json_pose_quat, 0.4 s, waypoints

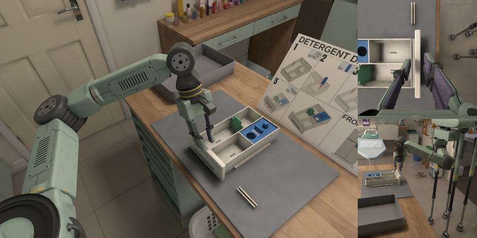R 659 8 923, -7 -34 -94, -96 27 -3, 27. Camera 319 -242 1429, 50 51 -70, 66 -75 -8
{"arm": {"position": [0.659, 0.008, 0.923], "rotation": [0.132, 0.592, -0.786, 0.117], "gripper": 0.027}}

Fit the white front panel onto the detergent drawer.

{"arm": {"position": [0.634, 0.009, 1.009], "rotation": [-0.056, 0.596, -0.791, 0.124], "gripper": 0.060}}
